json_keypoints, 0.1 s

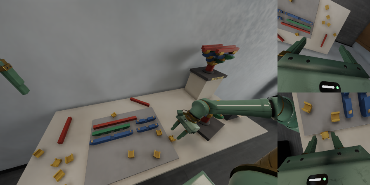R 316 -343 80, 3 49 -87, 100 -9 -2, 48. L 471 249 440, 0 0 -100, 0 100 0, 110. Base. Head -23 38. Camera 142 -34 598, 73 -31 -62, -39 -92 0
{"right": {"points": [312.4, -401.9, 185.1, 282.2, -340.2, 81.0, 349.8, -346.5, 79.8]}, "left": {"points": [471.2, 249.4, 559.7, 470.7, 314.3, 439.7, 471.0, 184.3, 439.7]}, "base": [0.0, 0.0, 0.000], "head": [-0.400, 0.662]}

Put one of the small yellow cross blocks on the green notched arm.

{"right": {"points": [313.3, -396.0, 177.6, 281.7, -333.2, 74.5, 349.4, -337.9, 73.3]}, "left": {"points": [470.9, 249.4, 559.8, 470.4, 314.3, 439.7, 470.7, 184.3, 439.8]}, "base": [0.0, 0.1, 0.000]}
